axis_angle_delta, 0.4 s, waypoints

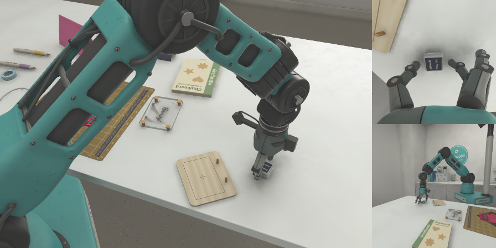R 541 38 25, 0 0 -100, 85 52 0, 51, tips 0 -33 121, 19 75 117, 0 32 123, -19 75 117. Camera 200 -330 623, 27 66 -70, 92 -40 -3

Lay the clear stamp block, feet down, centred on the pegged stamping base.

position: -1.8 3.3 4.4; rotation: 0.01 0.05 -1.00 8.1; gripper: 8.7; thumb: 0.0 -2.0 0.0; index: 0.0 1.0 -0.7; middle: 0.0 1.8 0.0; ring: 0.0 1.0 -0.7
